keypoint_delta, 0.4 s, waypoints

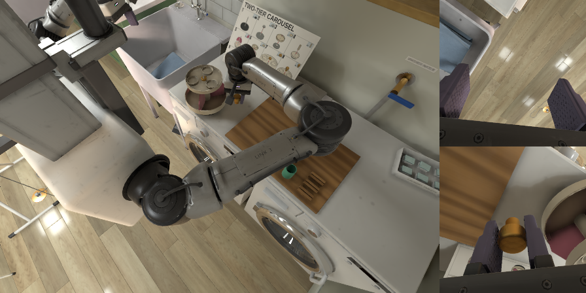R 55 590 526, 0 100 0, -99 0 15, 29. L -369 451 750, 20 98 -7, -35 0 -94, 94. Base. Camera 770, -2 88 47, 100 2 0

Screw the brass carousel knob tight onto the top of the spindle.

R396459601495499506506499496 L500500500 B500500500
